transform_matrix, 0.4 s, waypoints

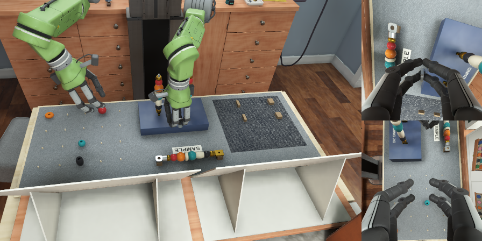R 586 -245 180, 1 42 -91, 100 0 1, 30, tips 18 -23 147, 18 23 147, -18 23 146, -18 -23 147. L 614 -4 99, 0 -1 -100, -98 -22 0, 0, tips 18 8 146, 18 -5 146, -18 -8 147, -18 10 147. Base. Camera 1249 -132 757, -69 16 -71, 16 99 6
right matrix: -0.003 1.000 0.006 0.586 0.905 0.000 0.425 -0.245 0.425 0.006 -0.905 0.180; gripper: 0.030; thumb: 0.018 -0.023 0.147; index: 0.018 0.023 0.147; middle: -0.018 0.023 0.146; ring: -0.018 -0.023 0.147
left matrix: 0.219 -0.976 0.001 0.614 -0.976 -0.219 -0.007 -0.004 0.007 0.000 -1.000 0.099; gripper: 0.000; thumb: 0.018 0.008 0.146; index: 0.018 -0.005 0.146; middle: -0.018 -0.008 0.147; ring: -0.018 0.010 0.147
base: 0.000 0.000 0.000

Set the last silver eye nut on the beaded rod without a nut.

right matrix: -0.003 1.000 0.007 0.586 0.905 0.000 0.425 -0.246 0.425 0.007 -0.905 0.180; middle: -0.018 0.023 0.147; ring: -0.018 -0.024 0.147
left matrix: 0.669 -0.744 -0.002 0.581 -0.744 -0.669 -0.006 -0.015 0.003 0.005 -1.000 0.196; thumb: 0.018 0.005 0.145; index: 0.018 -0.001 0.144; middle: -0.018 -0.002 0.144; ring: -0.018 0.003 0.144
base: 0.001 -0.001 -0.001
